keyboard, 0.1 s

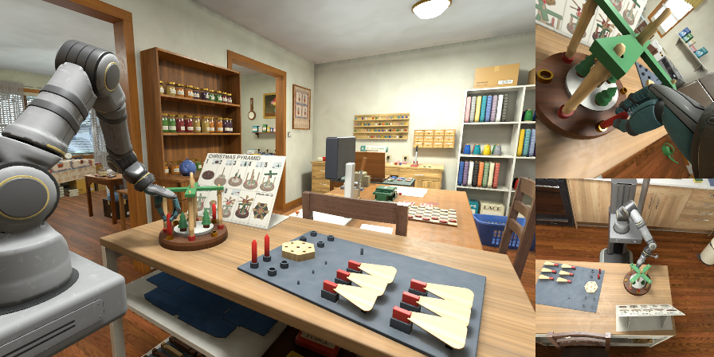R -311 253 821, 4 100 1, 98 -4 19, 6, tips 13 30 104, 20 49 105, 5 49 105. Base. Camera 1190, 0 16 99, 100 0 0

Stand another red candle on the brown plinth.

> f3 x6
